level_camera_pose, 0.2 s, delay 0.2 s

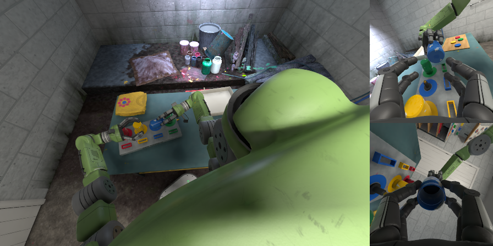R -137 619 359, -83 16 -54, 12 -89 -45, 36, tips 19 -26 146, 18 26 146, -18 26 146, -18 -26 146. L -256 614 321, 90 13 42, 36 34 -87, 57, tips 19 37 147, 18 -36 147, -18 -36 147, -18 37 147. Base. Head -37 60. Camera 800, 0 87 49, 100 0 0
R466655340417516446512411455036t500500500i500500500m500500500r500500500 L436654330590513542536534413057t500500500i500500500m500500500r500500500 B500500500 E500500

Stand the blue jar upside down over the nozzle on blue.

R457651338417508444520412457020t499517494i500473490m500475491r500527490 L443652331590500543540534415056
